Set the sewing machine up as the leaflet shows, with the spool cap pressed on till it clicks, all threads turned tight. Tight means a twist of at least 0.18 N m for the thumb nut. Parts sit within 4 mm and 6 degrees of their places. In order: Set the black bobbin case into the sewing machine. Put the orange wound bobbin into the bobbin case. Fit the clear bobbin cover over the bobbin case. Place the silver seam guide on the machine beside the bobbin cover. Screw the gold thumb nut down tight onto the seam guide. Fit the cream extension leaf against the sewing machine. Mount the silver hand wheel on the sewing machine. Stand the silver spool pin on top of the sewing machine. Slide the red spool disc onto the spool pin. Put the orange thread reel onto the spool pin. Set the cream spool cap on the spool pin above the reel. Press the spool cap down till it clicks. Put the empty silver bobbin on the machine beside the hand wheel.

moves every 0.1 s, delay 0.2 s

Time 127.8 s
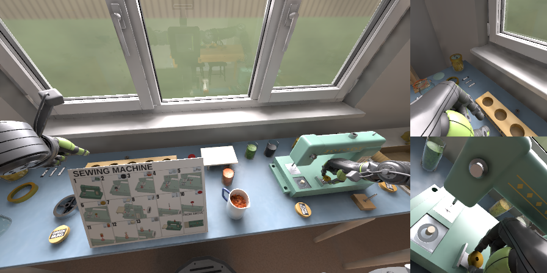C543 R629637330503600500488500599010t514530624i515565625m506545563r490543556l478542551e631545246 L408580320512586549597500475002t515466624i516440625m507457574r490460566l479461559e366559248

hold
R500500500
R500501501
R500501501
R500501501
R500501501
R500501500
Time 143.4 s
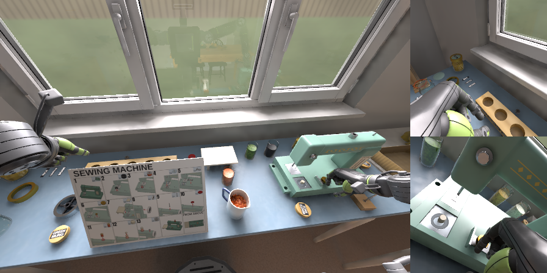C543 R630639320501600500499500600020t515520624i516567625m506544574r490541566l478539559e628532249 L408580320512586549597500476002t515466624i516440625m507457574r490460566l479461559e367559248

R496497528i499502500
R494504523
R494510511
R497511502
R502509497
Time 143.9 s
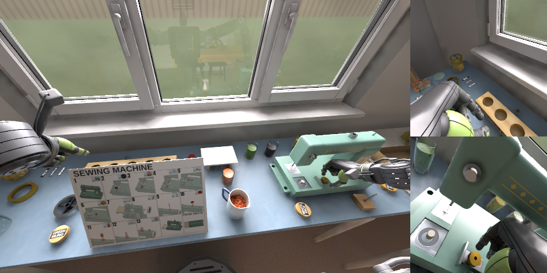C543 R629636329500600499499501600023t515520624i515573625m506544574r490541566l478539559e625530258 L408580320512586549597500476002t515466624i516440625m507457574r490460566l479461559e367559248

R505505495
R507501495
R509499496
R510499495
R509499493i500497500
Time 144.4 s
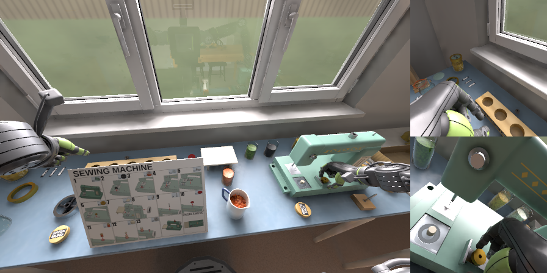C543 R630641329500600499499501600024t515520624i515575625m506544574r490541566l478539559e627534257 L408580320512586549597500475002t515466624i516440625m507457574r490460566l479461559e366559248

R507499491i500495500
R504499489
R501500488i501492499
R496500488i501490499
R492500488i502489499
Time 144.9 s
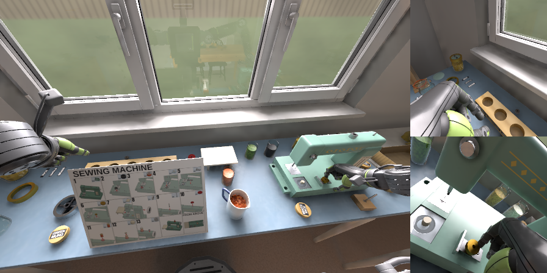C543 R634640326501600500499500600026t515520624i514579626m506544574r490541566l478539559e628535254 L408580320512586549597500475002t515466624i516440625m507457574r490460566l479461559e366559248

R488499490i503488499
R484499492i503487499
R482495491
R482490491
R495486497i500503500
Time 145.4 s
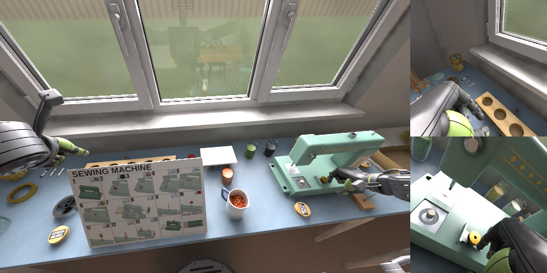C543 R633640322502600500501500600022t515520624i514570625m507543574r490541566l478539559e627533251 L408580320512586549597500475002t515466624i516440625m507457574r490460566l479461559e365559248

R503488505i499506500
R503492519i499507501
R497497529
R494505523
R494510511
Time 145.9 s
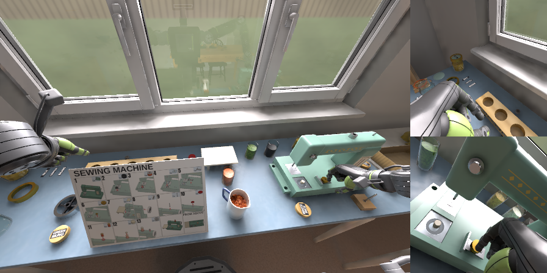C543 R630635324500600500499500600022t515520624i515571625m506544574r490541566l478539559e626529253 L408580320512586549597500476002t515466624i516440625m507457574r490460566l479461559e367559249

R497511501
R501509496
R505505495
R508501495
R509499496
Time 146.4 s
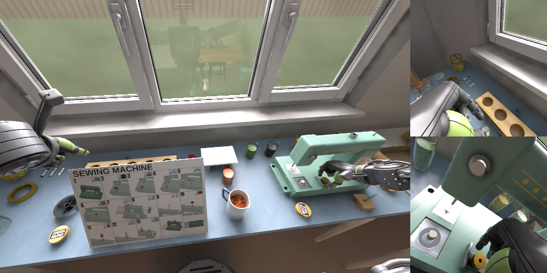C543 R629640329500600499499501600023t515520624i515573626m506544574r490541566l478539559e626533258 L408580320512586549597500475002t515466624i516440625m507457574r490460566l479461559e367559248

R510499495
R509499493i499497499
R507499491i499495499
R504499489
R500499488i501492499
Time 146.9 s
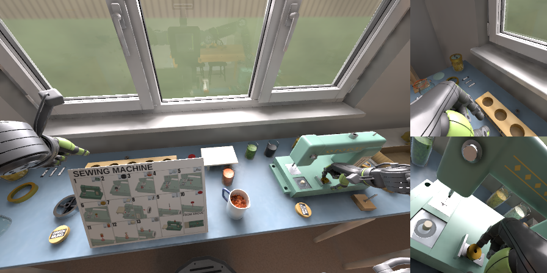C543 R633641327500600500499500600025t515520624i515578626m506544574r490541566l478539559e627535255 L408580320512586549597500475002t515466624i516440625m507457574r490460566l479461559e367559248

R496499488i502491499
R492499489i502490499
R488499490i502489499
R485498492i503488499
R483493493
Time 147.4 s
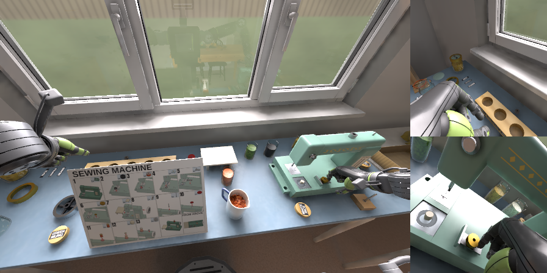C543 R634641323501600500500500600026t515520624i513578625m506544574r490541566l478539559e627534251 L408580320512586549597500475002t515466624i516440625m507457574r490460566l479461559e366559248

R482486494500497502500i503490499
R486484505500490501500i502494499e498494500
R500488519500483500500i499504500e500505510
R504498526499477500500i499507501
R503504527500473500500
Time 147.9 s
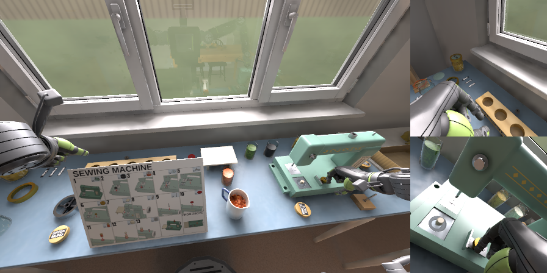C543 R629636322501600500495500600019t515520624i516566624m506543574r490541566l478539559e627530250 L408580320513586549597500476002t515466624i516440625m507457574r490460566l479461559e366559248

R501511517500475501500
R500516505501481500500
R499511499501489500500
hold
hold
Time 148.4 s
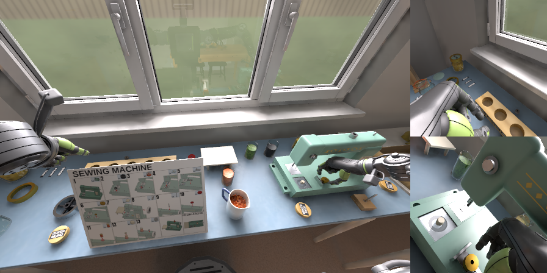C543 R631640332501600499453501588023t515520624i515573625m506544574r490541566l478539559e629545256 L408580320512586549597500476002t515466624i516440625m507457574r490460566l479461559e366559248

hold
R499499499t500505500i499496500
R498500499
Rt500505500i500495500
R499499499t500504500i500495500
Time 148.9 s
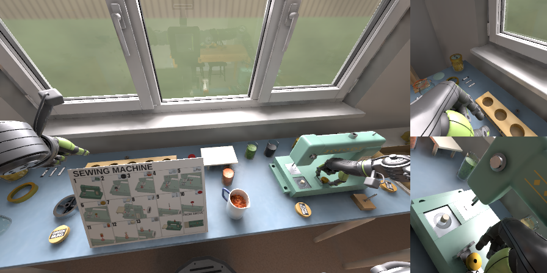C543 R631641332500600499450501587022t515521624i515572625m506544574r490541566l478539559e630547256 L408580320512586549597500476002t515466624i516440625m507457574r490460566l479461559e366559248

Rt500499500i500495500
Ri500495500
Ri500495500
Ri500495500
Ri501494500
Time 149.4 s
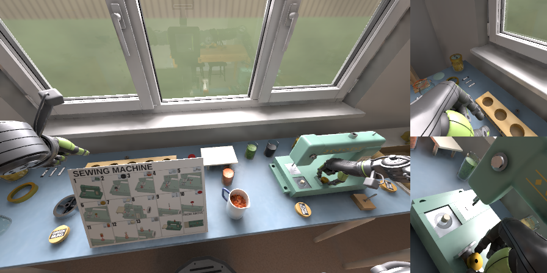C543 R630642332500600499450501587015t515524624i515565625m506543574r490541566l478539559e630547256 L408580320512586549597500476002t515466624i516440625m507457574r490460566l479461559e366559248

R499499499500502500500t501508499i501492498r500500499
R499499499500509500500t502523494i504478491m500500498r500500497l501500498
R500499498500518500500t504537486i507466481m500500497
R500498498500524500500t505540482i508463478m500500497r500500497l501500497
R500498498500528499500t507541482i508462478m500500497r500500497
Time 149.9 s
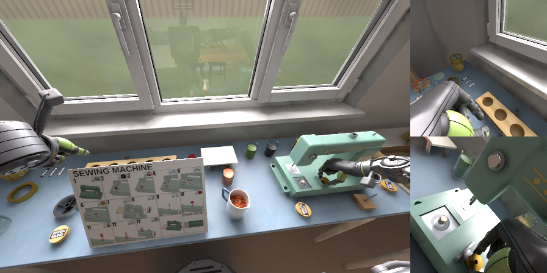C543 R630642332500600499459501591011t514525624i516560625m507544573r490541564l479539558e629546256 L408580320512586549597500476002t515466624i516440625m507457574r490460566l479461559e366559248

R501498498500530499500t510540482m500500497l501500498
R502498499500531500500t513540482m500500497r500500497l500500498
R502498499500531500500t516539482m500500497l500500498
R502498498500530499500
R502499498500527499500t520539482i507463478m500500497r500501497l500501498
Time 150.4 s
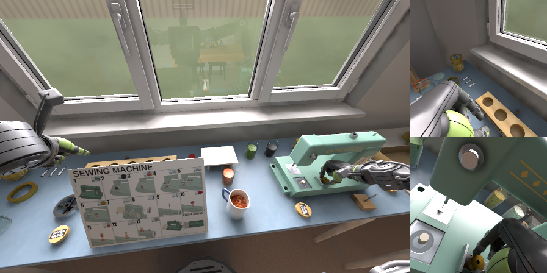C543 R630641332500600500512500599008t505528623i517559625m507544568r490540561l479539555e626535260 L408580320512586549597500476002t515466624i516440625m507457574r490460566l479461559e367559248

R502499497500523499500
R501498497499514499500t522539482m500500497l500501498
hold
Rt523539481m500501498r500501499l500501499
hold
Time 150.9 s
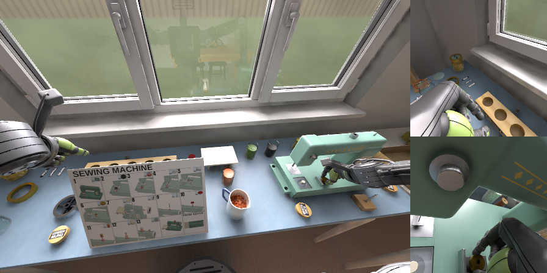C543 R631641332501600500547499588008t504529623i517559625m507544564r490541557l478541552e621529269 L408580319512586549597500476002t515466624i516440625m507457574r490460566l479461559e367559248

Rt518531489i504471485
Rt507511498i501489496
Rt500499500i500501500m500499501r500499501l500499500
Rt500497500i499503500
R502499497500501500500t500495500i499504500
Rt506491501i498510499m500499505r500499503l501499504e498498503
Rt509495502i498509499m500500506r500499506l501499503
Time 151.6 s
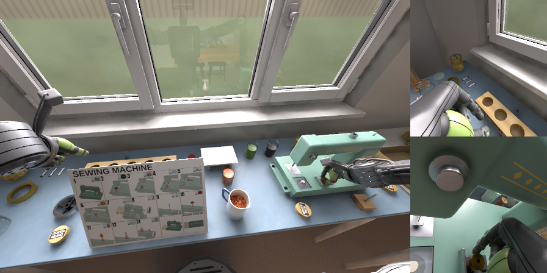C543 R631641332501600500547499588011t503527623i518563626m507544563r490541557l478541551e621528270 L408580320512586549597500476002t515466624i516440625m507457574r490460566l479461559e367559248

Rt509498501i498508499m500500506l501499506
Rt506501501i499502500m500500506r500500504
Ri499499500r500500502
R499498499t502501500i500498500r500500502l500500502
R499493499t501501500i500498500m500501502r500500502
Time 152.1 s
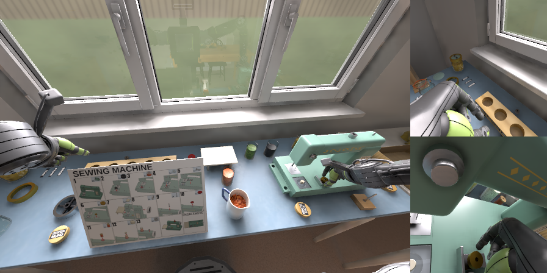C543 R631641331501600500548499588022t513521624i515574625m507543571r490540563l479539557e620528271 L408580320512586549597500476002t515466624i516440625m507457574r490460566l479461559e366559248

R499487499
R499486499500499500500
R500488497500497500500
R500493494500491500500
R500496492500485500500
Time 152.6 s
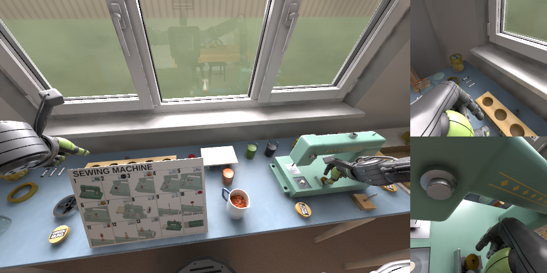C543 R631637332501600500547499588020t515522624i515571625m507544574r490540566l479539559e619524270 L408580320512586549597500476002t515466624i516440625m507457574r490460566l479461559e367559248

R501498489500481500500
R501499488500480500500
R500500490500482500500
R500500492500486500500
R499499495500492500500
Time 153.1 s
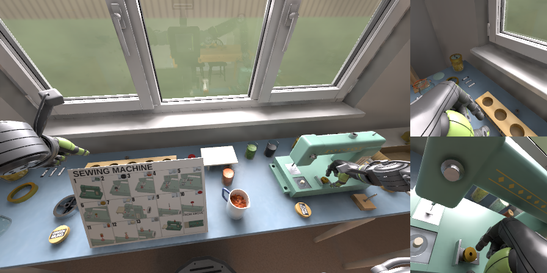C543 R631636327501600500521500598020t515522624i515571625m507544574r490540566l479539559e624526259 L408580320512586549597500475002t515466624i516440625m507457574r490460566l479461559e366559248

hold
hold
R500499500
Ri500501500
Rt500493501i500510500m499501504r500500501
Rt499474501i500526498m498511523r499502514l501499507
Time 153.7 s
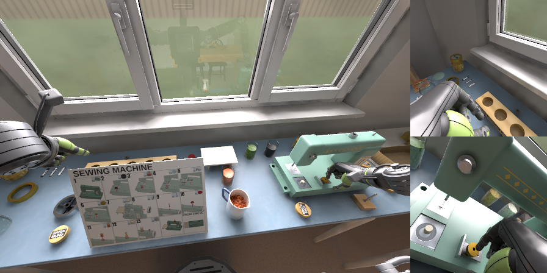C543 R631636325501600500508500600020t515522624i515571625m507544574r490540566l479539559e626529254 L408580320512586549597500476002t515466624i516440625m507457574r490460566l479461559e367559248

Rt499457493i502543490m496545539r497523541l499505528
Rt500454484i502543485m497577530r496564545l494539545
Rt499466481i505528487m499575509r497584524l489578523
Rt500482486i505517489r500564501l491576499
Rt501493493l499550479
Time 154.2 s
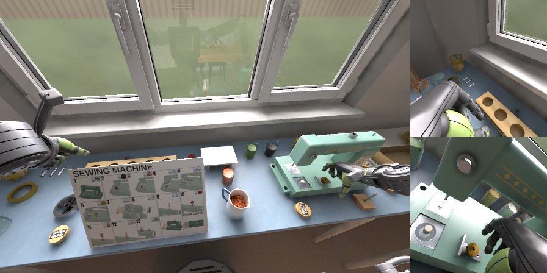C543 R631636325501600500508500600096t514482620i516613617m503584615r487561607l477545589e626529254 L408580320512586549597500476002t515466624i516440625m507457574r490460566l479461559e366559248

Rr501512493l501517485
R499497499t501503504i500497504m501495505r500500502l503501499
R500488499m500495505r500498503l502498502
R499479497500501500500t500504504i500496504m500495504l501499502
R497474491500501503500t500504502i500498501l500499502
